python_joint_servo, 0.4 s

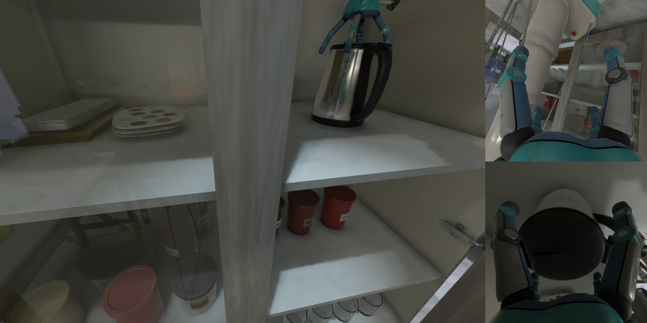R joints 75 77 -53 44 84 -106 -127, 472 -645 1314, 1 -1 -100, -35 94 -1, 126, tips 0 -82 117, 82 0 118, 0 82 118, -81 0 118. L joints -19 32 -48 47 -31 40 -10, 22 282 687, 24 -68 -69, 18 73 -66, 126, tips 0 73 123, 73 0 123, 0 -73 123, -73 0 123. Torso joints 670. Base. Head -35 28. Camera 150 -52 1292, 72 -51 -47, -57 -82 0
right.servo_j([1.307, 1.350, -0.927, 0.762, 1.462, -1.844, -2.224])
right.gripper.move(0.126)
right.move_thumb(0.000, -0.082, 0.117)
right.move_index(0.082, 0.000, 0.118)
right.move_middle(0.000, 0.082, 0.118)
right.move_ring(-0.081, 0.000, 0.118)
left.servo_j([-0.333, 0.553, -0.841, 0.814, -0.541, 0.692, -0.168])
left.gripper.move(0.126)
left.move_thumb(0.000, 0.073, 0.123)
left.move_index(0.073, 0.000, 0.123)
left.move_middle(0.000, -0.073, 0.123)
left.move_ring(-0.073, 0.000, 0.123)
torso.move(0.670)
base.move(0.000, 0.000, 0.000)
head.move(-0.611, 0.489)

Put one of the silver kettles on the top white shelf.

right.servo_j([1.254, 1.418, -0.895, 0.904, 1.491, -1.798, -2.154])
right.move_thumb(0.000, -0.082, 0.118)
right.move_index(0.083, 0.000, 0.117)
right.move_ring(-0.082, 0.000, 0.118)
left.servo_j([-0.334, 0.552, -0.841, 0.814, -0.541, 0.692, -0.169])
